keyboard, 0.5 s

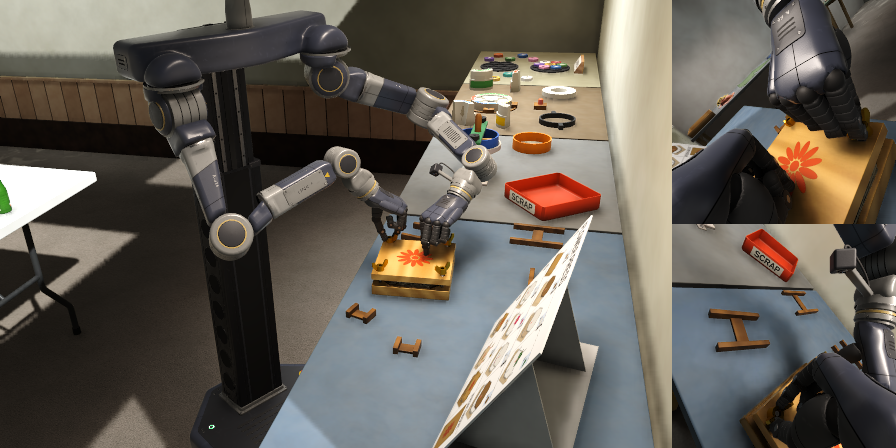R 97 731 1438, 0 100 0, 98 0 19, 2, tips 14 34 124, 16 59 126, 6 44 69, -10 40 61, -21 40 55. L 181 738 1367, -19 97 -17, 71 25 66, 0, tips 21 -44 81, 17 -50 125, 6 -44 74, -10 -40 67, -22 -39 60. Base. Camera 1658, -2 44 90, 100 5 0

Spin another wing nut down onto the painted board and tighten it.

R> f1 e15 x2 thumb -1 -9 4 index -2 8 5 middle 0 0 -4 ring 0 2 -5 little -1 1 -2 L> index 2 4 0
